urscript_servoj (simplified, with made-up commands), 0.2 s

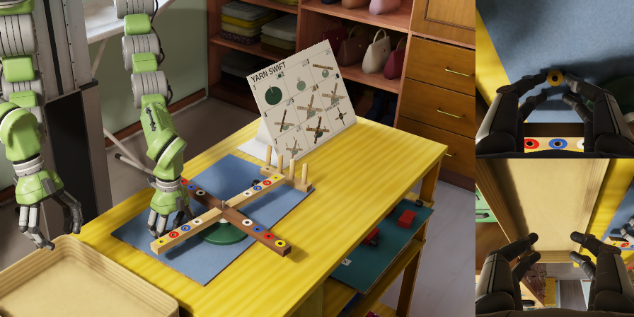R joints 32 -6 76 55 139 139 6, 526 -414 168, 34 2 -94, -7 100 0, 50, tips 18 -33 146, 18 33 147, -18 33 147, -18 -33 147. L joints -34 42 22 32 39 -117 -23, 570 -134 22, 0 0 -100, 11 99 0, 25, tips 19 20 146, 18 -21 146, -18 -21 147, -18 21 146. Torso joints 706. Base. Camera 1481 -918 987, -56 64 -53, 75 67 1
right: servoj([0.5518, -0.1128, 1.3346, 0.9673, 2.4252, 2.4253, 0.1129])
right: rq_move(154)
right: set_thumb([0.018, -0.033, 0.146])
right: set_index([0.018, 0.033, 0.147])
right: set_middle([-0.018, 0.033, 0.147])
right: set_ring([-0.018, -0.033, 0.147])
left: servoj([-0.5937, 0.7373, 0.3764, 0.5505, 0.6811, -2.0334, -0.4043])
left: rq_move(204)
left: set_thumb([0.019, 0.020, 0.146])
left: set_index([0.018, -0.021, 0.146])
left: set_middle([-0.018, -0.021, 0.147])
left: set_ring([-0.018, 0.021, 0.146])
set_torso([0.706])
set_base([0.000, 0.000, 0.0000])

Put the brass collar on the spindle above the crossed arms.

right: servoj([0.5514, -0.1136, 1.3362, 0.9673, 2.4240, 2.4266, 0.1124])
left: servoj([-0.5940, 0.7328, 0.3760, 0.5510, 0.6786, -2.0347, -0.4037])
left: rq_move(229)
left: set_thumb([0.019, 0.014, 0.144])
left: set_index([0.018, -0.009, 0.142])
left: set_middle([-0.018, -0.009, 0.142])
left: set_ring([-0.018, 0.010, 0.142])
set_base([0.000, 0.000, 0.0002])
